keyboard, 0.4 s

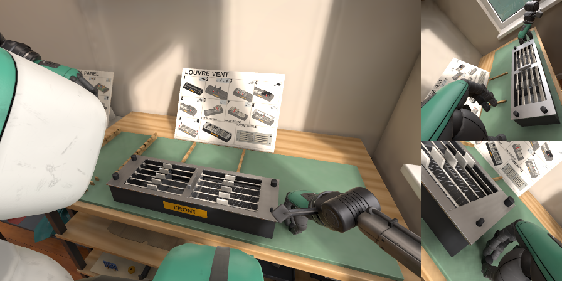R 196 469 357, 0 100 6, -6 -6 100, 10, tips 15 34 124, 24 58 125, 7 60 125, -9 40 66, -21 39 59. L -347 233 541, 20 98 2, -97 20 -12, 46, tips 15 -16 124, 24 -77 125, 6 -77 126, -10 -40 66, -21 -39 59. Base. Camera 499, -1 52 85, 100 1 0

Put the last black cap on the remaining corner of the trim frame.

R> r5 x10 thumb 1 5 -2 index -1 -3 -1 middle -1 -4 -1 ring -1 0 -4 little 1 1 -3 L> x1
